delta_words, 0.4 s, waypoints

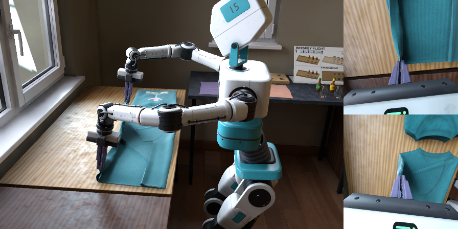R -230 697 1816, -15 99 2, 98 15 -12, 4. L -288 801 1302, -16 99 2, 98 16 -13, 4. Base. Camera 1651, 1 39 92, 100 -2 0

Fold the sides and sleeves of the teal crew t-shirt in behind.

R left 27 near 24 ccw 2 open 2 L left 5 near 27 ccw 2 open 2 B486501480
